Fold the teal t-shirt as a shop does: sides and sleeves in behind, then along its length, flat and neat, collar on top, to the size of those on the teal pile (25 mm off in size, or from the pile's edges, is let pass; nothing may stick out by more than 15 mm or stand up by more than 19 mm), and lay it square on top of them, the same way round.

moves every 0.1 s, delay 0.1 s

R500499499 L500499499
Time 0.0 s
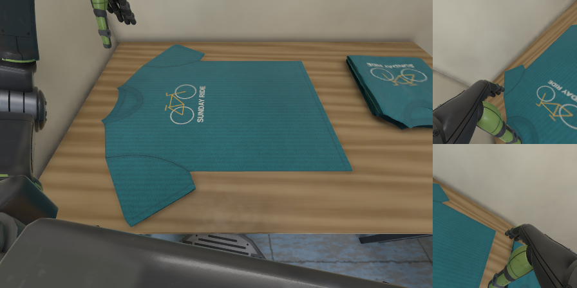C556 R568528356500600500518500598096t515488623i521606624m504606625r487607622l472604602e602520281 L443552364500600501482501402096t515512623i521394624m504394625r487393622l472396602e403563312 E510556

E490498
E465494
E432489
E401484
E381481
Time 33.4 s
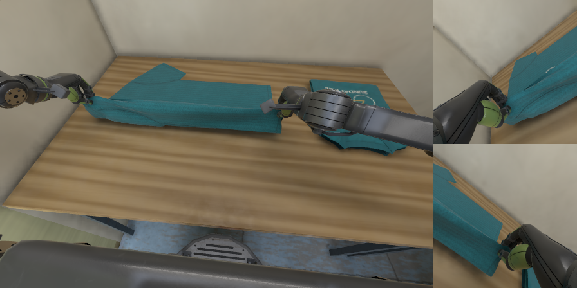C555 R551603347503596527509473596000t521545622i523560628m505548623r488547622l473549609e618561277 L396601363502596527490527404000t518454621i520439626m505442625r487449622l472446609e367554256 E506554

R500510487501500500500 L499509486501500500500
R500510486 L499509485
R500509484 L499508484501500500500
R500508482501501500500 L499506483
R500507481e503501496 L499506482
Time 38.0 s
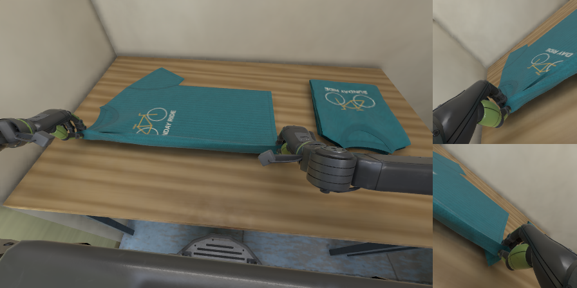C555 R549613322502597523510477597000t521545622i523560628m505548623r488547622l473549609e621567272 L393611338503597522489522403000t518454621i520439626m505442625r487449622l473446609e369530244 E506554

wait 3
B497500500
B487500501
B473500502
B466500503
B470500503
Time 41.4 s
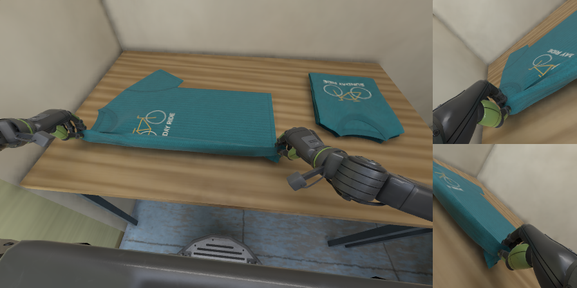C555 R549613322489593534474464590000t521546622i522560628m505548623r488547622l473549609e629575247 L393611338503597522489523403000t518454621i520439626m505442625r487449622l473447609e369530244 E506554

R502500500504488501500
R502500499504489502500
R502500499503490502500
R502500500502493501500
R501499501502496500500
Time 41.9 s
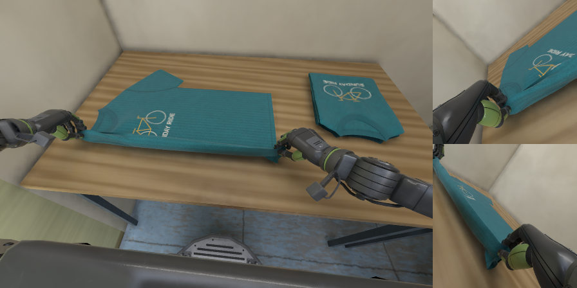C555 R549613322481591537459459581000t521546622i522560628m505548623r488547622l473549609e631570241 L393611338503597522489523403000t518454621i520439626m505442625r487449622l473447609e369530244 E506554

R501500500501498500500
hold
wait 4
R500499500
R500497500
R501495500
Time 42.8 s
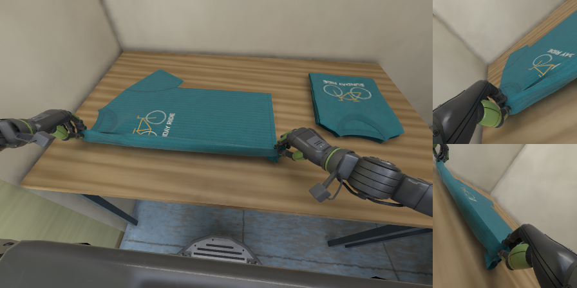C555 R549613322480591537457458580000t521546622i522560628m505548623r488547622l473549609e631569241 L393611338503597522489523403000t518454621i520439626m505442625r487449622l473447609e369530244 E506554

R501493500501500501500
R501492500
R501492500501500501500
R501492500
R501493500501500501500
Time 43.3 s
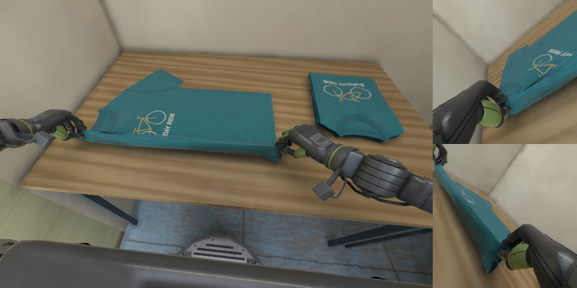C555 R549610322479590539458456579000t521546622i522560628m505548623r488547622l473549609e632568240 L393611338503597522489523403000t518454621i520439626m505442625r487449622l473447609e369530244 E506554

R501494501
hold
hold
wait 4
R501499501 L501499501 B499500500
R501499503 L501499504 B497500500
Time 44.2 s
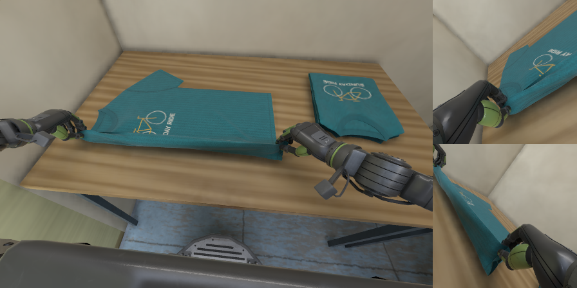C555 R549608322478589539458455579000t521546622i522560628m505548623r488547622l473549609e632567240 L393611338503597522489523403000t518454621i520439626m505442625r487449622l473447609e369530244 E506554

R501499505 L501499506 B494500500
R502499507 L501499507 B492500500
R502499509 L501499508 B490500500
R502499511 L501499511 B488500500
R502499512 L501499513 B487500500
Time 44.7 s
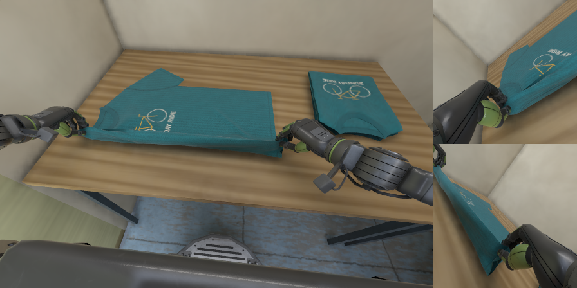C555 R550608326478589539458455579000t521546622i522560628m505548623r488547622l473549609e631568242 L394611342503597522489522403000t518454621i520439626m505442625r487449622l473447609e369531247 E506554

R502499513 L501498513 B486500500
R502499514 L502498514 B485500500
R503499514 L502499514 B484500500
R502499514 L501499514 B484500501
R502499514 L501498514e500507511 B485500501
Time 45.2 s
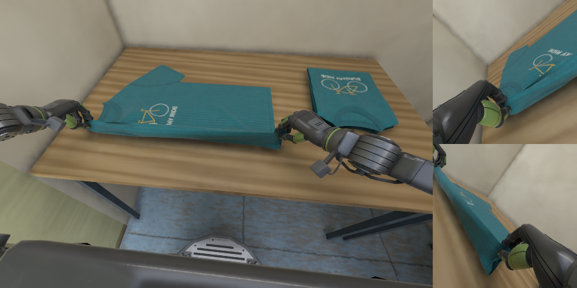C555 R551608334478589539458455579000t521546622i522560628m505548623r488547622l473549609e629570247 L395611350503597522489522403000t518454621i520439626m505442625r487449622l473447609e368536252 E506554

R502499513 L501499514e500508510 B486500500
R503499513 L502500513e499510507 B487500500
R502499511 L501499511e499510506 B489500500
R502499509 L501498509e499509505 B491500500
R502500507 L501499508e500506505 B492500500
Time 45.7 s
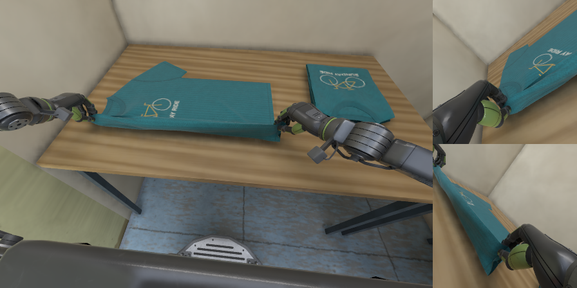C555 R551608341478589539458455579000t521546622i522560628m505548623r488547622l473549609e628571252 L396611357503597522489523403000t518454621i520439626m505442625r487449622l473447609e368540258 E506554

R502499505 L501499505e500505503 B494500500
R501499502 L500499503e500503502
R501499501
hold
hold
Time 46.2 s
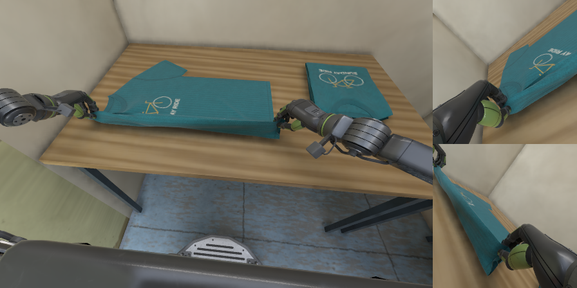C555 R552607343478589539458455579000t521546622i522560628m505548623r488547622l473549609e628571253 L396611360503597523489523403000t518454621i520439626m505442625r487449622l473447609e369541259 E506554

hold
hold
hold
hold
hold
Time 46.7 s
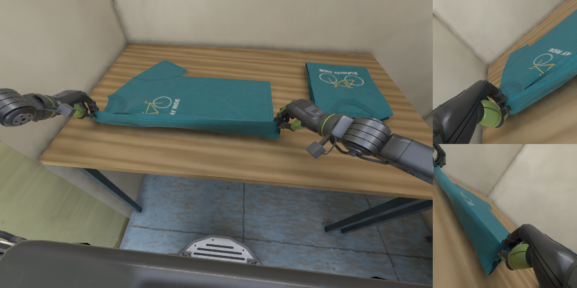C555 R552608343478589539458455579000t521546622i522560628m505548623r488547622l473549609e628571253 L396611360503597522489523403000t518454621i520439626m505442625r487449622l473447609e368541259 E506554

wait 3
R501499499501501501500
R501500498503502501500 L501499498501500500500
R500500496504502502500 L501499497502500500500
R500500495506503502500 L500499496503500500500
R499500495507503503500e497520488 L500499496503500500500
